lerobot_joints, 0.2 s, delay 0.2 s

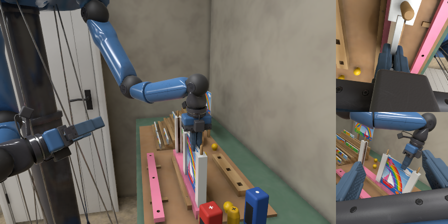R joints 26 -8 104 96 -104 69, 403 -135 374, 21 98 7, 85 -22 48, 94. L joints -8 28 75 -2 -105 -43, 588 148 235, -3 4 -100, -77 -64 0, 8. Torso joints 841. Base. Camera 873 -495 581, -50 81 -29, 86 52 -3
{"right_j1.pos": 26.4, "right_j2.pos": -7.6, "right_j3.pos": 104.0, "right_j4.pos": 95.7, "right_j5.pos": -103.8, "right_j6.pos": 69.0, "right_grip.pos": 100, "left_j1.pos": -8.4, "left_j2.pos": 28.0, "left_j3.pos": 75.0, "left_j4.pos": -1.9, "left_j5.pos": -105.3, "left_j6.pos": -42.6, "left_grip.pos": 8, "t1.pos": 841.3, "forward.pos": 0.0, "left.pos": 0.0, "turn_left.pos": 0.0}

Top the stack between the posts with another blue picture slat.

{"right_j1.pos": 26.4, "right_j2.pos": -7.6, "right_j3.pos": 104.0, "right_j4.pos": 95.7, "right_j5.pos": -103.8, "right_j6.pos": 69.0, "right_grip.pos": 100, "left_j1.pos": -8.4, "left_j2.pos": 28.0, "left_j3.pos": 74.7, "left_j4.pos": -1.9, "left_j5.pos": -105.0, "left_j6.pos": -42.5, "left_grip.pos": 21, "t1.pos": 841.3, "forward.pos": 0.1, "left.pos": 0.0, "turn_left.pos": 0.0}
